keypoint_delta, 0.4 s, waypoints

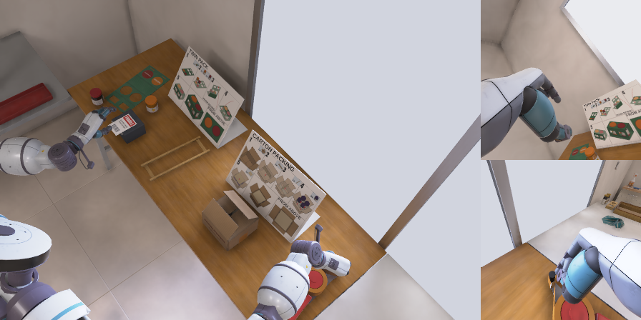R 447 1674 603, 19 93 33, 87 -1 -49, 0, tips 30 54 100, 26 60 154, 9 55 93. L -453 1466 1111, 38 58 72, -28 81 -51, 38, tips 21 -17 153, 21 -98 155, 8 -54 93. Base. Camera 1828, 4 84 54, 100 -5 0

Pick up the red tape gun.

R499499500t500500500i500500500m500500500 L499500500499504498501497503t500500500i500499500m500500500 B478563459
